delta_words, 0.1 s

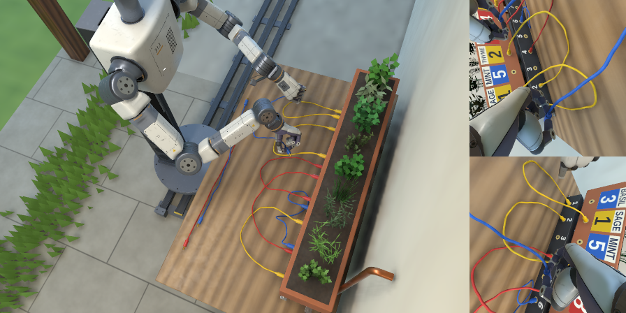R 70 1282 614, 6 76 -65, 76 39 52, 3, tips 18 33 107, 18 58 108, 7 45 63, -10 43 56, -22 41 51. L 142 1317 907, 66 65 36, -30 -21 93, 2, tips 17 -34 106, 22 -57 108, 6 -45 63, -10 -43 56, -22 -42 51. Base. Camera 1422, -9 90 42, 99 10 0

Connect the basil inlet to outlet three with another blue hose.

R right 41 up 9 away 35 tipaway 1 ccw 8 tipright 4 close 3t501511494i502488493m500500500r500500500l501499500 L right 25 up 9 near 9 tipnear 2 cw 9 close 2t502489495i499511493m500500500r500500500l501501500 B500500500
